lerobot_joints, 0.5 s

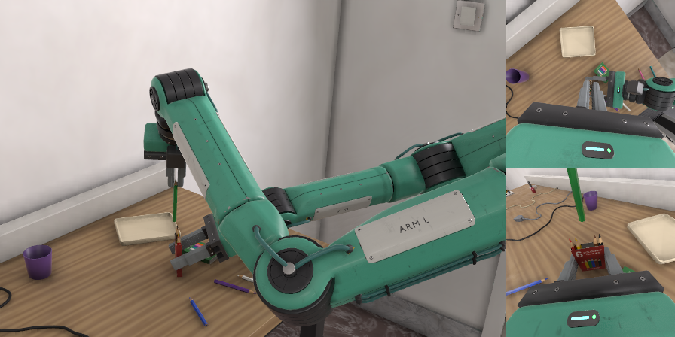R joints 55 -18 -72 45 -161 22 30, 712 340 835, 61 68 -41, 75 -67 0, 49. L joints 55 39 -30 85 -116 95 -24, 719 333 993, 31 -28 -91, -74 -68 -4, 6. Torso joints 623. Camera 8 1065 1448, 54 -74 -39, -80 -60 4
{"right_j1.pos": 54.7, "right_j2.pos": -17.7, "right_j3.pos": -71.5, "right_j4.pos": 44.8, "right_j5.pos": -160.9, "right_j6.pos": 21.6, "right_j7.pos": 29.8, "right_grip.pos": 44, "left_j1.pos": 55.2, "left_j2.pos": 39.4, "left_j3.pos": -30.4, "left_j4.pos": 84.5, "left_j5.pos": -115.8, "left_j6.pos": 95.4, "left_j7.pos": -23.6, "left_grip.pos": 6, "t1.pos": 623.0}

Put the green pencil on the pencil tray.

{"right_j1.pos": 54.6, "right_j2.pos": -17.6, "right_j3.pos": -71.5, "right_j4.pos": 45.0, "right_j5.pos": -161.0, "right_j6.pos": 21.6, "right_j7.pos": 29.8, "right_grip.pos": 41, "left_j1.pos": 70.0, "left_j2.pos": 29.6, "left_j3.pos": -46.4, "left_j4.pos": 67.0, "left_j5.pos": -123.8, "left_j6.pos": 101.6, "left_j7.pos": -54.4, "left_grip.pos": 5, "t1.pos": 623.7}
